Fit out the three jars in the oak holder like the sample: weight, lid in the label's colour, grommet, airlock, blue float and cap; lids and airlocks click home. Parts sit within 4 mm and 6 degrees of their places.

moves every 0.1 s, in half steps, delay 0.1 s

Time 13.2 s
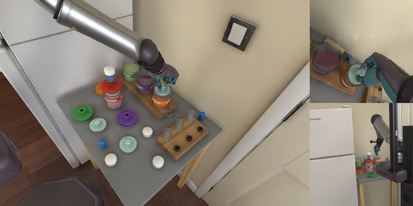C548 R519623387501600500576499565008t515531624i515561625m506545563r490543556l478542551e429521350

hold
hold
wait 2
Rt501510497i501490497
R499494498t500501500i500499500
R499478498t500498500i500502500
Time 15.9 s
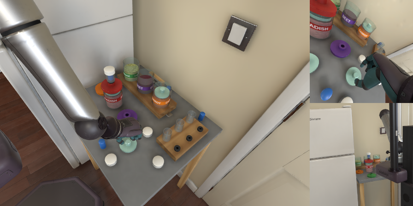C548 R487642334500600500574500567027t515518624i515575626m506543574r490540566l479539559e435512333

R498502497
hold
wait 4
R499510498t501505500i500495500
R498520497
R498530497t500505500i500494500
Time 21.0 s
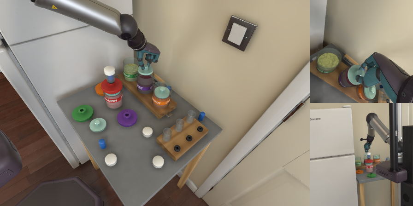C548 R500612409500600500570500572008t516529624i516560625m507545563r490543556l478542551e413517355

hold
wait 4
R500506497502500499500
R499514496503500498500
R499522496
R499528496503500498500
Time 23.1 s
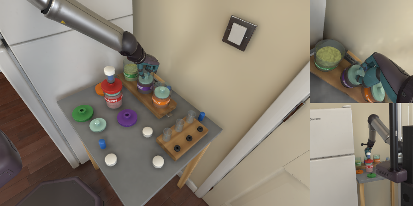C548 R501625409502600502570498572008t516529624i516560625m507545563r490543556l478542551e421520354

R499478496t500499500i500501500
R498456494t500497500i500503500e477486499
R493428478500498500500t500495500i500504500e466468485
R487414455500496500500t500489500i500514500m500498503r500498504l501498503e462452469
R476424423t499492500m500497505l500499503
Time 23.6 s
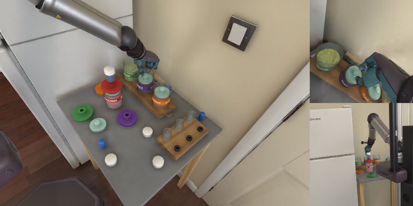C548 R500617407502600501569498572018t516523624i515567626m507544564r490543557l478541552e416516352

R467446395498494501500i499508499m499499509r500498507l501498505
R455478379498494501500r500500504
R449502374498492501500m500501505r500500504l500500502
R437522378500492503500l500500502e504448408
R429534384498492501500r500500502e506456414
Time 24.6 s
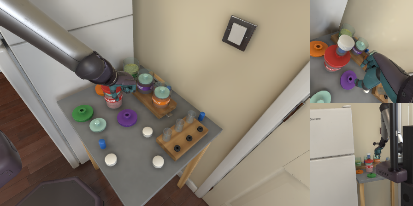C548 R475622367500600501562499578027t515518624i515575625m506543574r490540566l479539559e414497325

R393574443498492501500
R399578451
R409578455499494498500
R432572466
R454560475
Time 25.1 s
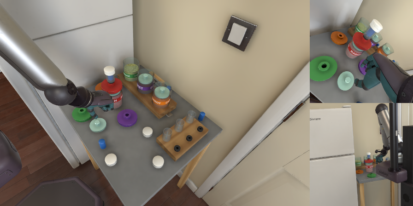C548 R455637357500600500559500581027t515518624i515575625m506543574r490540566l479539560e413503337

R476540485
hold
hold
hold
R499500498
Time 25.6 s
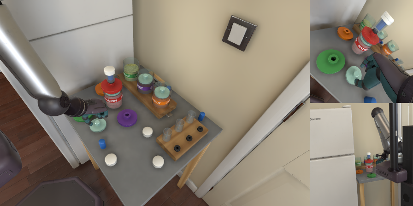C548 R452642355500600500558500581027t515518624i515575625m506543574r490540566l479539560e414507343

hold
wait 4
R499510498t500505500i500496500
R499522498
R499532498e508538544
R499532498t500503500i500497500e504542549
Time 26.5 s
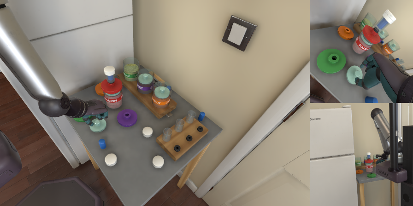C548 R452645356500600500558500581021t515522624i515572625m506543574r490540566l479539560e416510346

R499524498t500503500i500497500e501532539
Rt500503500i500497500e499518523
Rt500504500i500497500
Ri500497500
Rt500504500i500496500
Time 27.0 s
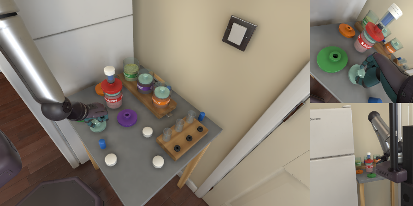C548 R452648356500600500558500581014t515527624i515568625m506543574r490540566l479539560e416514351

Rt500504500
Ri500496500
R500498497t500499500i500496500
Ri500496500
Rt500504499
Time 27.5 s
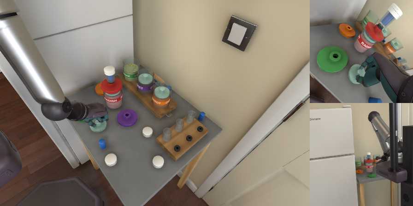C548 R452648356500600500558500581010t515528624i515563625m506543574r490540566l479539560e416514351

Rt501513497i502491497m500500498r500500498l500500498
Rt502519494i503484494m500500497r500500497l501500497
Rt502519494i503483493m500500497r500500497
Rt502519494i503482493m500500497r500500497l501501497
Rm500500497r500500497
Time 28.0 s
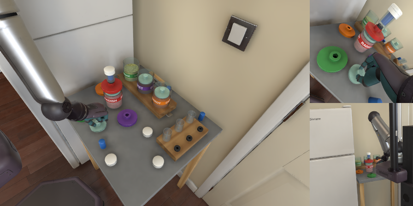C548 R452648355500600500558500581007t515531624i516562625m507543570r490540563l479540556e416514351

Rm500500497r500500497l500500498
Rm500500497r500500497l500500498
hold
Rm500500497r500501497l500501498
hold
hold
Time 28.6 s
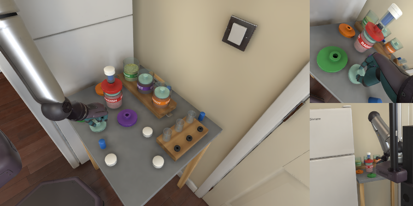C548 R452648355500600500558500581007t515531624i517562625m507543565r490540558l479541552e416514351

R499478498m500501498r500501499l500501499
R499452498
R500418500
R502392503500498500500t503519494i502483494m500501499r499501499
R504372509
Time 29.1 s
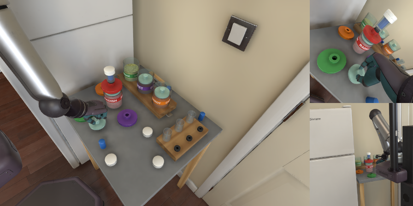C548 R452640356500600500558500581007t515531624i517562625m507544563r490542557l478542551e410504340

R505364514
R509374516
R511390519
R514404519
R515412526
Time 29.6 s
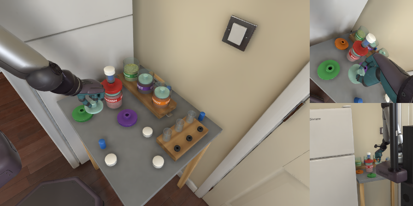C548 R453617359500600500557500582007t516531624i517562625m507545562r490542556l478542551e398490310

R517416533
R516418538500500500500
R521416549
R529412566
R537416587
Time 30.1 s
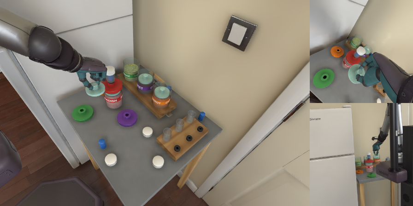C548 R456600367500600500557500582007t516531624i517562625m507545562r490542556l478542551e392489302

R543428605500500500500
R548448619
R550468628500498500500
R552488631
R550506632e533542625
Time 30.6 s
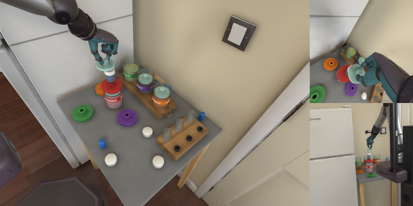C548 R465589389500600500557500582007t516531624i517562625m507545562r490542556l478542551e396492317

R552520631
R551534629
R548544626
R548554621
R545566611502498499500
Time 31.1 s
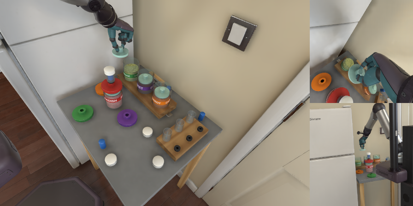C548 R475594414500600499556501583007t516531624i517562625m507545562r490542556l478542551e404503341

R539578596
R528582569t504518494r500501500
R516578538
R508560514
hold
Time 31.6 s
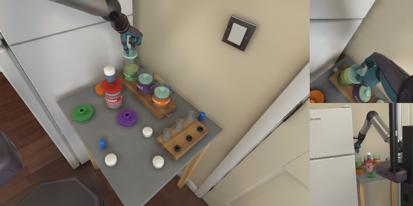C548 R481609430500600499555501583008t517531624i517562625m507545562r490543556l478542551e411515354

hold
R500504497
hold
hold
hold
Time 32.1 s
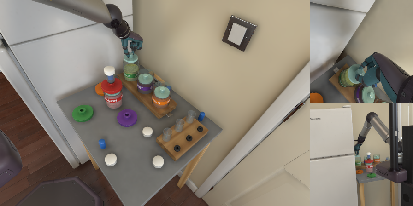C548 R481612431500600500556500583008t517531624i517562625m507545562r490543556l478542551e412516354

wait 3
R499506496499500498500
R501514494498500497500
R501522494
R501528494
R499538496
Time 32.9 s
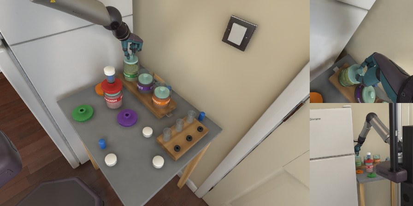C548 R482615430502600499556500583008t517531624i517562625m507545562r490543556l478542551e413517355

R499546496t501519494
R500550497
R500546497
R500532497
R499518498
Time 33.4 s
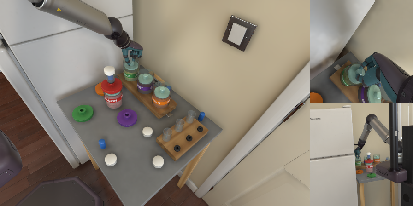C548 R481625430502600499556500583007t517532624i517562625m507545562r490543556l478542551e416520357

hold
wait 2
Rt501509497i501491497
R500494497t501500500i500499500
R500476497t500498500i500502500e482496503
R500454497t500496500i500504500e473488500
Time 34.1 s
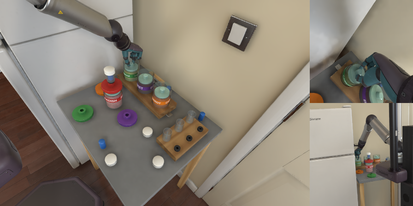C548 R482624430502600499556500583011t517529624i517565625m507545562r490543556l478542551e416521357

R500436497500500500500e469480495
R499432498t500497500i500502500m500499502r500499502l500499501e474480492
R500450497t499498500i499501500m500499507l501498503e482486493
Ri499501500m500498507r500498506l501497504e490494497
Rt499499500i499501500m500499507r500499504l501499505
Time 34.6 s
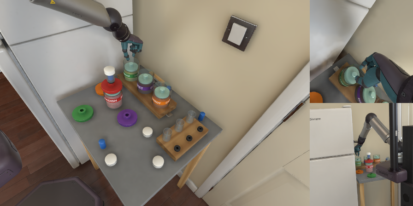C548 R481614430502600499556500583015t516526624i516567625m507544568r490541559l479540554e411517356

Rt499499500m500500505
Rm500500502r500500502l500500503
Rm500500502r500500502
hold
Rt499496501i500506501m499500505r500499501
Rt499485502i502518502m499503521r500499501
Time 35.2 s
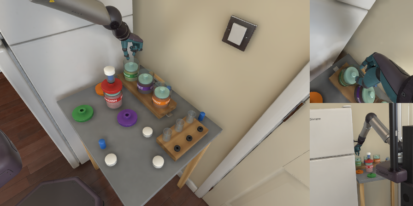C548 R482614430502600498556500583017t515524624i515570625m506543575r490541564l478539559e411517356

Rt500473501i505529501m498524542r500500502
Rt500469498i505529498m499555544l500500501
Rt501478497i506518497m500556527
Ri504508498m502535507
Rt500496499m502515500l501500500
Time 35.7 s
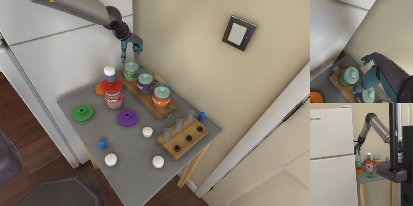C548 R482614430502600498556500583096t515489624i523605625m505600626r490540566l478539560e411517356

hold
R501496494t500505501i500494501m500493500
R507488482t500512501i500487501m500489500
R517478465t500513501i500490500m500489500
R532472436500502500500t500512500i500494499m500488500
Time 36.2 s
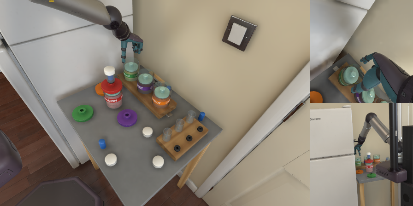C548 R482613428502600498556500583079t515499625i523592626m506594626r490540566l479539559e412516354

R545472409t500511500i500493499m500488500
R550480386t500511500i500490500m500489500
R548488373501502502500t500505500i500490500m500495500
R539498364t500503500i500496500m500497500
R524508361501504502500i500501500
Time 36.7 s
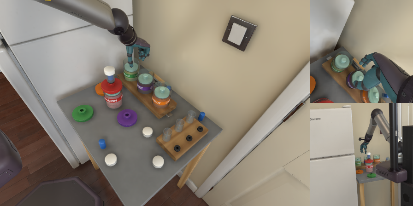C548 R491610408501600499557500582055t515512625i523581626m506581626r490540566l479539559e419508341

R504520360t500508500i500498500m500495499r500500499l500500499
R488532362t500503500m500498500r500499500l500499500
R471546370501502502500t500510499i500493499m500496499r500500498l500500498
R464558380501502502500t500497500i501500500m500503500r500500501l500500501e546482401
R463560403m500503500e549494411
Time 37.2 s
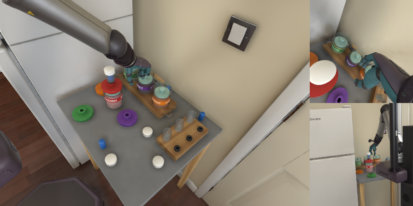C548 R490616382500600500558500581043t515519624i523577625m506577625r490540565l479539558e426501322

R469556428500502500500i500503500e558506417
R474552447e575520402
R475552453498502501500e597540376
R475564456e623574347
R477580459e635610340
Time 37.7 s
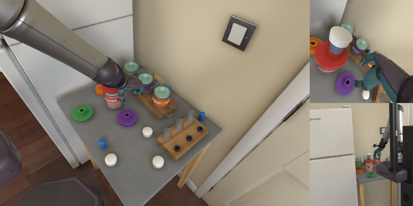C548 R484628370500600499559501580052t515514625i524580625m506580625r490540566l479539560e442506301

R486582471503502500500
R493574483
R495552494503502498500
R496530498
hold
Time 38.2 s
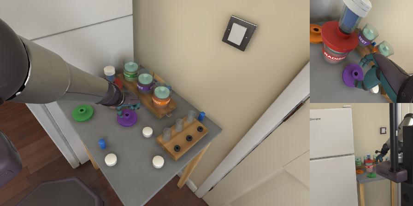C548 R482642367500600500560500580052t515514625i524580625m506580625r490540566l479539560e460525284

R499504498
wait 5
R497498500
hold
hold
hold
R497500500
hold
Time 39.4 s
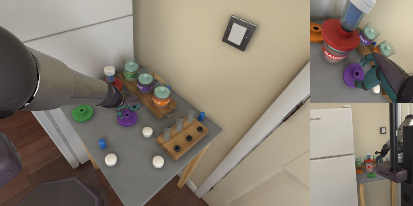C548 R482642367500600500560500580052t515514625i524580625m506580625r490540566l479539560e461526283

hold
hold
R496508498t500506500i500495500m500495500
R496518498
R496528498t500506500i500495500m500495500
R499528498t500504500i500495500m500495500
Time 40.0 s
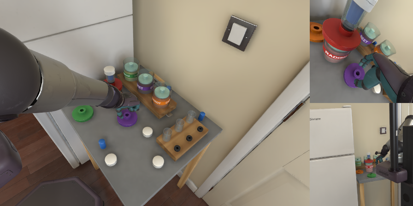C548 R482644367500600500560500580042t515518625i524576625m506576625r490540566l479539560e462529283

R499522498t500504500i500495500m500495500
Rt500504500i500495500m500495500
Rt500505500i500495500m500495500
Rt499505500i500495500m500495500
Rt499505500i500495500m500495500
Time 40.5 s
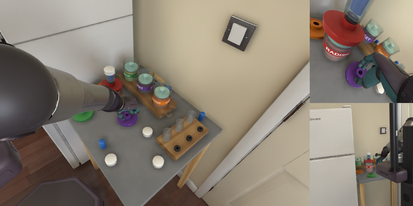C548 R482648367500600500560500580029t516525625i524568625m506568625r490540566l479539560e464532282

R497498500t500500499i500498500m501500500
Rt501514496i499495498m500495498r500500499l500500499
Rt503527491i498489496m499489495r500500497l501500497
Rt504536486i498484495m499484493
Rt504533486i498483494r500500497l501501497
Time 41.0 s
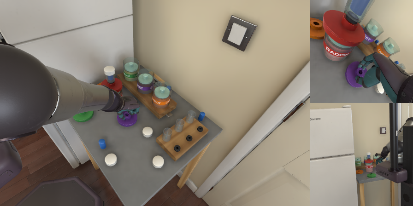C548 R482648367500600500560500580023t515528624i523566625m506566625r490540564l479539558e464532282

Ri498482494m499484493r500500497l501500497
Rr500500497l501500498
R499494498t503532487r500500497l500500498
R499478498e487480500
R499454498r500501497l500500498e469450508
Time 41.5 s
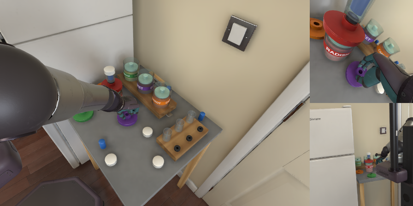C548 R482647367500600500560500580022t515529624i524566625m505566625r490540560l479539554e464531282

R499418498e437408522
R497396500l500501498e406376545
R498398504r499501498e397376559
R499414506e400394569
R500434510e398410591
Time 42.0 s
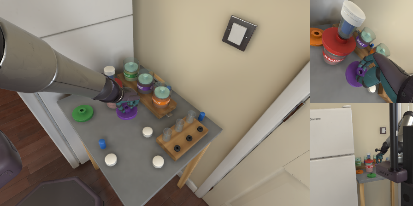C548 R482632367500600500560500580022t515529624i524566625m505566625r490541557l478540552e449511289

R504440509i497481494r500502499l500501499e384418616
R505438514e376430629
R515428534e381446625
R525418554502502499500e397466609
R533422575e421486601
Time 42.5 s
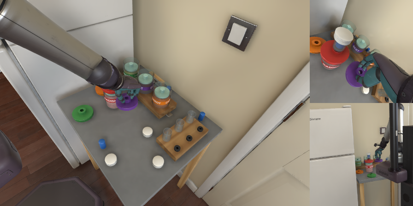C548 R483620370500600500560500580022t515529624i523566625m505565625r490543556l478541551e427499312

R542428593500504500500e441504598
R548442611
R553454622500504500500
R554472627499504498500
R554492624
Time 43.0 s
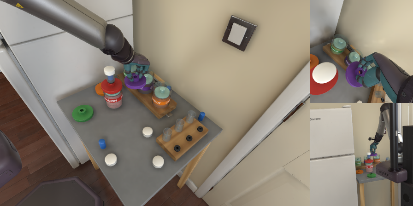C548 R492608390499600500562500579022t515529624i523567625m505565625r490543556l478541551e420502331

R544512607
R534528579502502499500
R520530547
R509522523
hold
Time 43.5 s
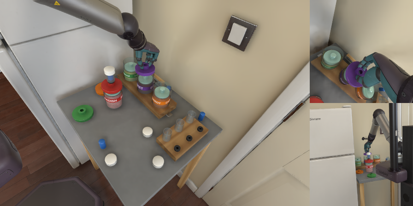C548 R499611408500600500563500578022t515529624i523567625m505565625r490543556l478541551e423511343

hold
hold
hold
hold
Rt502531487i498480493
R500498497
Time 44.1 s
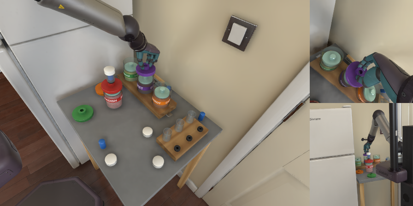C548 R500612409500600500563500578022t515529624i523566625m505565625r490543556l478541551e424512344

hold
hold
R500498497
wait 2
R501508494504500502500
R501518494507500502500
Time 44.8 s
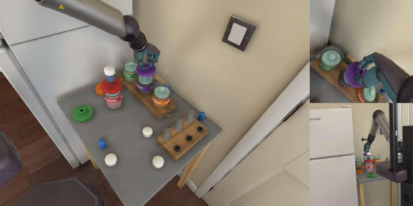C548 R500612409500600500563500578022t514529624i524566625m505566625r490543556l478541551e424512343

R502524493507500502500
R501524494
R499522496
R499524498
R499528498
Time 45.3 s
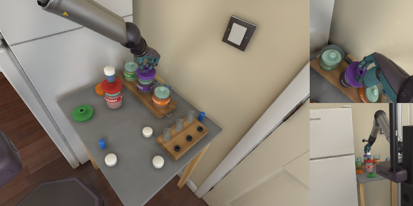C548 R500617408499600503563498578022t514529624i524566625m505566625r490543556l478541551e428513341

R499532498
R499534498
R499540496
R498540497t505533486i498483494
hold
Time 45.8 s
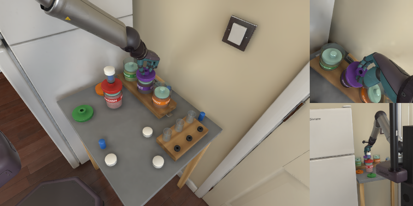C548 R500619408499600504563497578022t514529623i524566625m505565624r490543556l478541551e430514342

R499530498
R499520498
R499508498
R498500497e494498502
R498498497
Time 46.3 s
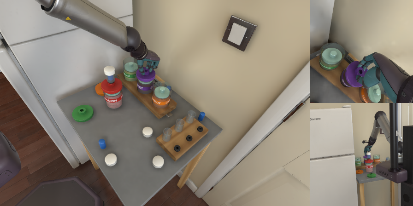C548 R500619408499600503563498578022t515529623i524566625m505565624r490543556l478541551e430514342

hold
hold
hold
hold
R499496498t502517495i498491498m500492497
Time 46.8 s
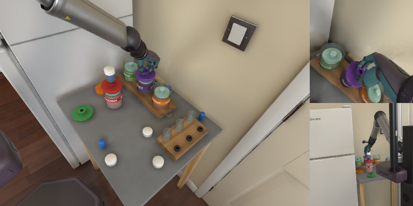C548 R500619408499600503563498578022t515529623i524566625m505566624r490543556l478541551e429514342

Rt500499500i500499500m500499500
R499494498t500498500i500502500m500502500
R499492498t500497500i500504500m500504500
R498474497t500490500i500510500m500510500r500499502l500499501
R496452498t500485500i500513499m501514500r500496503l501498505
R482424496t500489500i500508499m501509500r500499505l500499504
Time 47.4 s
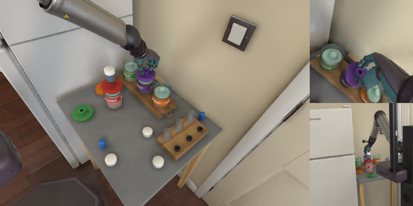C548 R500616408499600503563498578044t515518624i524577625m505577625r490541558l478540552e427513342

R461404494500498500500i499503500r500499504l500499503
R431398491500496500500r500501505l501499504
R404406489500494500500l501499504
R384426484498494501500t500501501r500500503
R371444476498494501500t500501501r500500502
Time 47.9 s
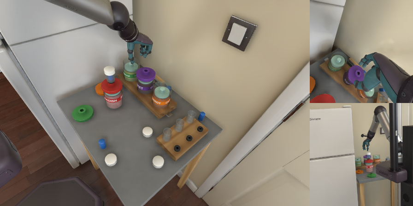C548 R487598407499600504561498579053t515513624i524580625m506580625r490541564l479539559e413502335

R363466467497494500500l500500501
R362482458497494500500r500499501
R365500446497492500500
R372514435
R382532425498492501500
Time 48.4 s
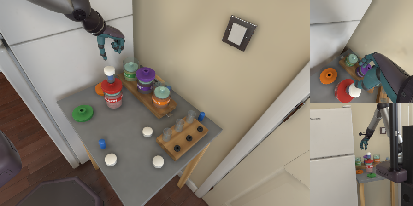C548 R461595399500600502558499582052t515514625i524580625m506580625r490540566l478539560e397493321

R393546415498492501500
R403562413498492501500
R416572413498492501500
R437566432
R460552450
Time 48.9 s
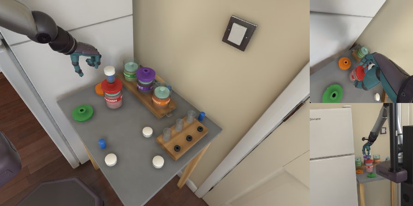C548 R442606383499600501553499585052t515514625i524580625m506580625r490540566l478539560e396490309

R475540466499498498500
R483534473
R485532476
R486530478500498500500e551506485
R485530479e552508486
